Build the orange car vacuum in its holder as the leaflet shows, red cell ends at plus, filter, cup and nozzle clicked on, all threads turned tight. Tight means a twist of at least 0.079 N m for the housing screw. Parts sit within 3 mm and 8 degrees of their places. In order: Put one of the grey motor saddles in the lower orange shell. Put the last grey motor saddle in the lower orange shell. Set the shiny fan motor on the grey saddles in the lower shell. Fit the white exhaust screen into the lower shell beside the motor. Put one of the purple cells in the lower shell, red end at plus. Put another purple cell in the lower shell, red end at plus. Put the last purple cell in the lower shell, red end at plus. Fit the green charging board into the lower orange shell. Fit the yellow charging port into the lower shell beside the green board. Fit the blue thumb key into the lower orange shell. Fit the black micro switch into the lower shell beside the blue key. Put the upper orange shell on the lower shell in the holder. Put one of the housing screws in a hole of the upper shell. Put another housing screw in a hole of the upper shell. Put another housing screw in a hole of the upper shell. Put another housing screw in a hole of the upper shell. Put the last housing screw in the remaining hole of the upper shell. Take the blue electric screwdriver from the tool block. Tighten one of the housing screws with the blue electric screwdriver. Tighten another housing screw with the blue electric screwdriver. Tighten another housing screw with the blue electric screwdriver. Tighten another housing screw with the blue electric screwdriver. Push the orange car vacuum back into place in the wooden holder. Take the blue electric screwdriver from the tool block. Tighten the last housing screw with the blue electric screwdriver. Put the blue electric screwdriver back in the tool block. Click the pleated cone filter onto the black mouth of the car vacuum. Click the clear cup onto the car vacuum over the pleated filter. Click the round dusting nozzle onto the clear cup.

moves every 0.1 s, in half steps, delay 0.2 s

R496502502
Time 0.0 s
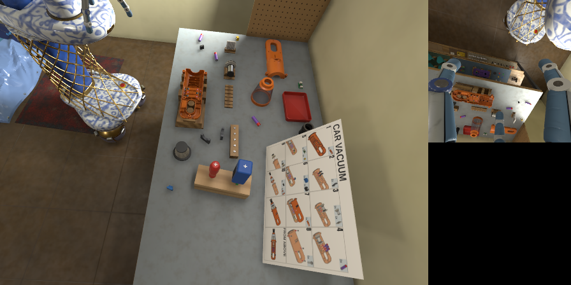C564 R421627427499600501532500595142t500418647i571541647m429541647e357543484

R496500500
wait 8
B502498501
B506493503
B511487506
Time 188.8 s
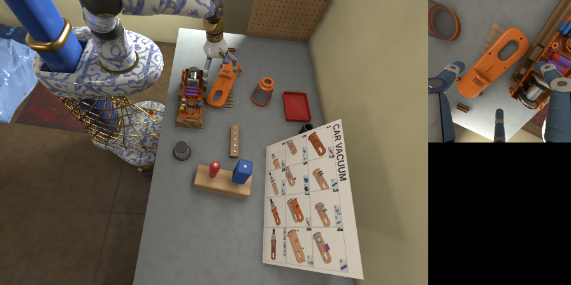C564 R520671418514599498401514503131t500426646i564537646m437536647e446579378

R532514515487438495500e533532488
R532522515488438497500
R532528515490444497500
R523534509492464497500
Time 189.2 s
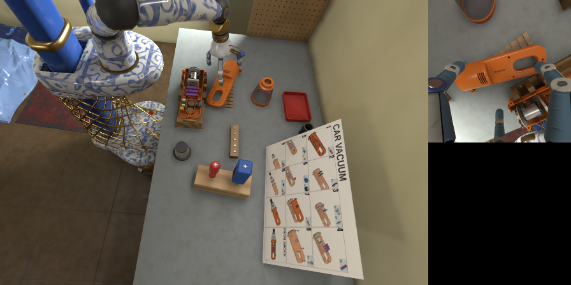C564 R527674422518598497412515455131t500426646i564537646m437536647e454586376

R512536503496484498500
R508524501500494498500
R504512500
hold
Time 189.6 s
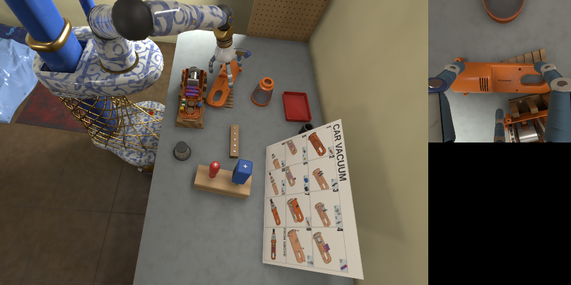C564 R532682423519598497425512435131t500426646i564537646m437536647e461592376

hold
hold
R500508500500502502500
R500520498498504502500
R502536498498504502500
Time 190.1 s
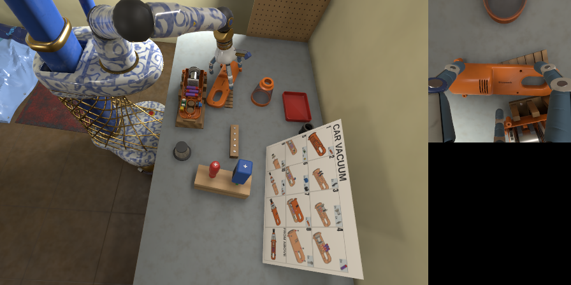C564 R532683423520598497425513435131t500426646i564537646m437536647e461593376

R504544498500504502500
R506540497
R504532498e514522496
R504522500
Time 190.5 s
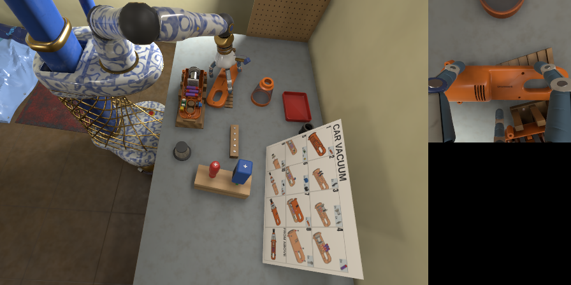C564 R533690423518598496423511437131t500426646i564537646m437536647e465596376

R502512500
R500506500
hold
R500506498498500498500
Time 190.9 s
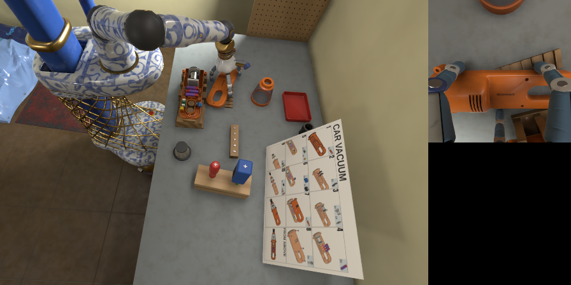C564 R534694423517598496423511437131t500426646i564537646m436537647e467599376

hold
Rt500505500i497498500m503499500
Rt500510500i493495500m508496500
R500504500t500513500i489494500m511494500
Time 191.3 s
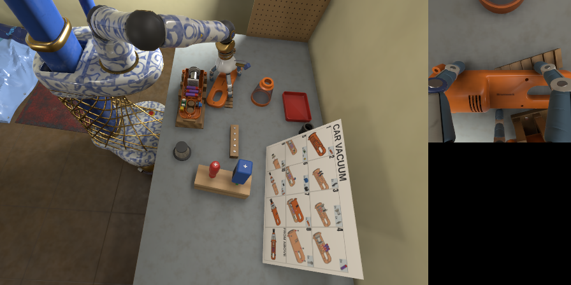C564 R533695423516599496423510437131t500426646i564537646m436536646e467599376

Ri489494500m513493501
Rt500506500i495498500m507496501
Rt500503500i495498500m503499501
Rt500495501i494497501m509495502
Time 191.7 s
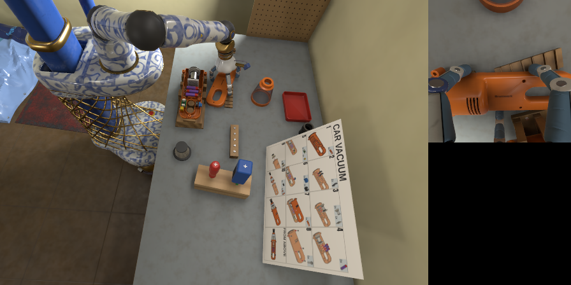C564 R533695423516599496423510437112t500438646i555531646m442533645e467599376

Rt500501502i486493501m517491502
Rt500509501i478488499m526486500
Rt500513501i477489499m527485500
Rt500515499i475490497m530484498
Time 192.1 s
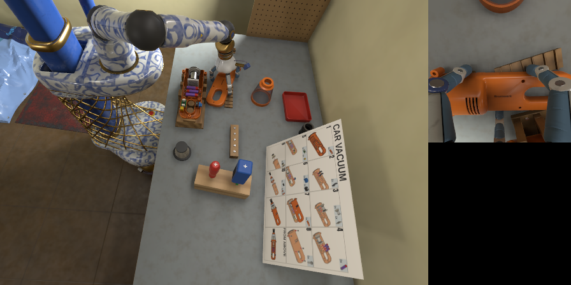C564 R533695423517599496423510437109t500438647i552528647m442533646e467599376

Rt500514499m530483498
hold
R504498500500502498500t500508499i484499498m525486499
R508492499500504498500t500503500i490503499m520489500
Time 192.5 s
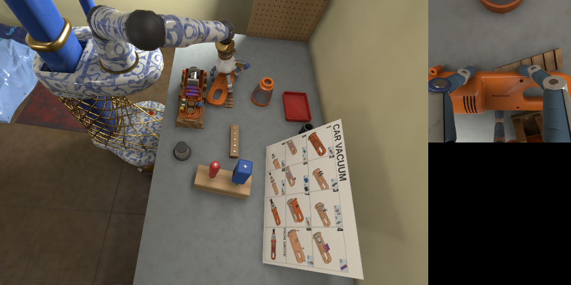C564 R533695423517598496423510437096t500444648i545518647m444532646e467599376

R512482501502510498500t500499500i493506500m517491501
R518468500504518496500t500497500i495507500m514492501
R528452499506526495500t500497500i496508500m512493501
R538438500508532495500t500496500i498509500m511494501
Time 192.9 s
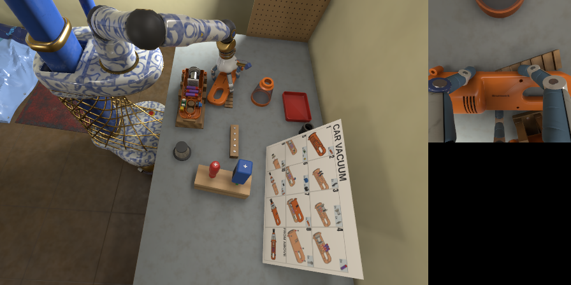C564 R535693423517598496421512440097t500444647i546518647m444532646e467598376

R538432498510544497500t500500499i506508500m507494501e500482514
R532436494512556499500i507509499m512489502e495480513
R513446494516564498500i505509499m509491501e489476511
R495460494516566498500i501504500m502498500e481472508
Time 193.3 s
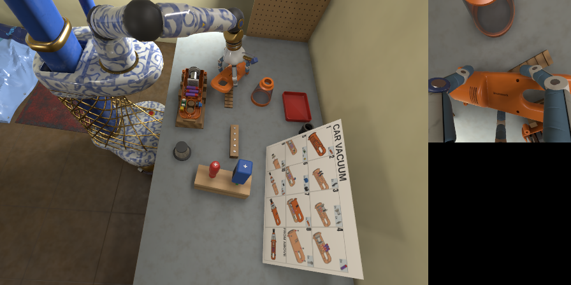C564 R542681422519598497409516462102t500441647i547523647m444534646e467594379

R487476491514566500500i499501500m499500500e481474506
R485486492514568502500m498502500e483476508
R483492492512566503500e483476508
R479494490510566501500e481474510
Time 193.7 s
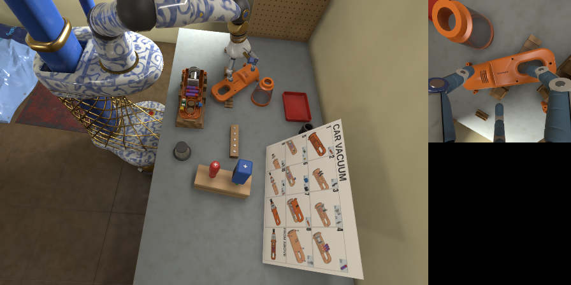C564 R542672421518598499402518512099t500442646i551530646m451527647e463589381

R481496490510566501500
R481496490512568503500
R481498490512568503500
R479496490510566503500
